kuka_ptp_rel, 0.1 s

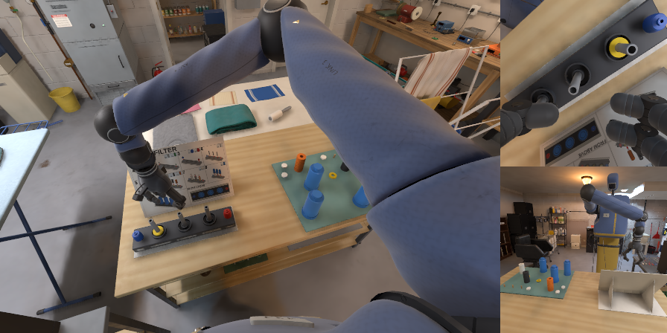R joints 99 -4 -111 101 -70 5 136, 592 213 221, 0 -5 -100, 53 84 -4, 48, tips 0 -36 158, 15 35 160, -15 34 161. Torso joints 905. Head -9 48. Camera 136 -13 879, 66 -11 -74, -16 -99 0

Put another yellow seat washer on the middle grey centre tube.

PTP_REL {A1 0.75, A2 2.73, A3 -0.29, A4 2.13, A5 0.43, A6 -0.15, A7 -1.46}
GRIP(47.4)
